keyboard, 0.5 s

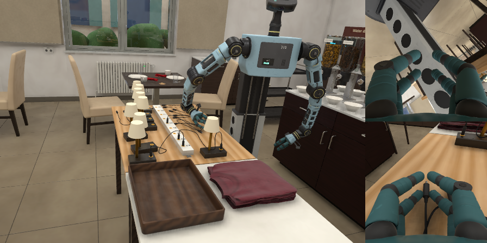R 195 623 1593, 59 33 -73, -78 0 -63, 3, tips 18 -10 131, 19 9 131, -19 13 132, -19 -13 133. L 741 798 1700, -77 63 -1, -43 -53 -73, 17, tips 19 17 131, 19 -17 131, -19 -16 131, -19 17 131. Base. Camera 1465, 2 36 93, 100 -7 0

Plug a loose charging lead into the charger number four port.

R> r7 middle 0 -3 -2 ring 0 4 -2
